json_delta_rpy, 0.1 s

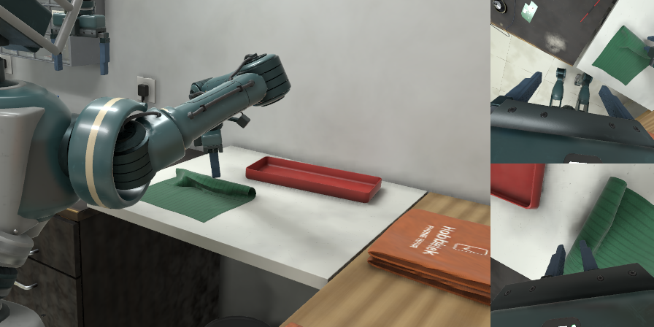R 556 -214 49, 22 -7 -97, -91 -38 -18, 29. L 429 83 297, 0 0 -100, 0 -100 0, 110. Base. Camera -761 -656 509, 92 25 -30, 28 -96 5

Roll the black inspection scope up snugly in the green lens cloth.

{"right": {"position": {"x": -11.2, "y": 3.6, "z": -1.1}}}
